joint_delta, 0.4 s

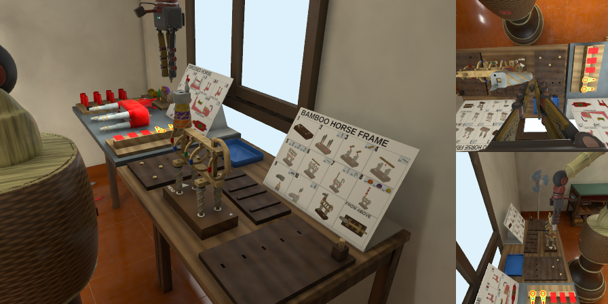R joints -18 -3 26 100 -2 56 17, 492 144 1119, 0 -3 -100, -4 100 -3, 12. Torso joints 251. Base. Camera 109 -818 1320, 48 77 -42, 86 -52 2

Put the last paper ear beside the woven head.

R588445488537487533417498 B500500500
